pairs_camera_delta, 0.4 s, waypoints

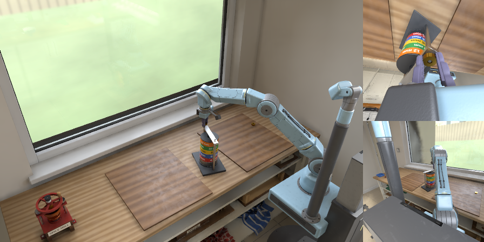R 127 17 1768, 1 83 56, 49 -49 72, 23. Base. Camera 1241, -1 -83 -56

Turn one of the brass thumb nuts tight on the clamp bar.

position x=-5 y=-4 z=+7 rotation rx=+0.3 ry=+43.6 rz=+28.7 grip=-23 | base forward=+0 left=+0 turn_left=+0.0
